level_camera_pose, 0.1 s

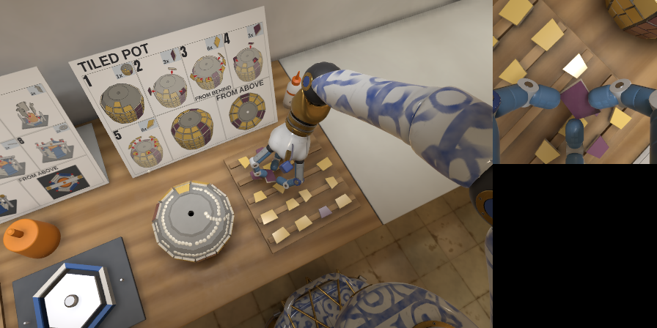R 92 635 252, -26 90 -35, -69 8 72, 30, tips 0 -23 132, 20 11 132, -20 11 133. Base. Camera 713, 5 91 40, 100 -5 0
R523659313474590465431508572030t500500500i500500500m500500500 B500500500

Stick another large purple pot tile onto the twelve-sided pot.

R519657312469586459457526587015t500504498i492496495m507495495
